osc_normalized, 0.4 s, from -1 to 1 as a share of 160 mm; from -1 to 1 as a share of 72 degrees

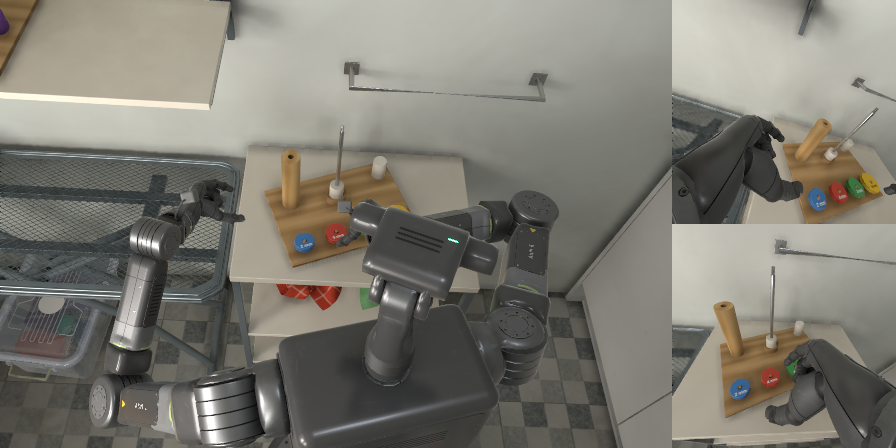R 439 -72 161, 28 41 -87, 82 -57 0, 46, tips 15 6 124, 15 89 125, 7 44 75, -10 40 66, -21 39 60. L 522 165 203, 12 -81 -57, -99 -15 1, 45, tips 15 -6 124, 15 -88 126, 6 -44 74, -10 -40 66, -21 -39 60. Base. Camera -240 183 1217, 54 -18 -82, -24 -97 6

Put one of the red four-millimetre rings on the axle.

[-0.001, -0.008, 0.003, 0.000, 0.000, 0.000, 0.04, 0.000, 0.000, 0.000, 0.000, 0.000, 0.000, 0.000, 0.000, 0.000, 0.000, 0.000, 0.000, 0.000, 0.000, 0.000, -0.002, -0.009, 0.003, 0.000, 0.000, 0.000, 0.06, 0.000, 0.000, 0.000, 0.000, 0.000, 0.000, 0.000, 0.000, 0.000, 0.000, 0.000, 0.000, 0.000, 0.000, 0.000, 0.213, -0.194, -0.031]
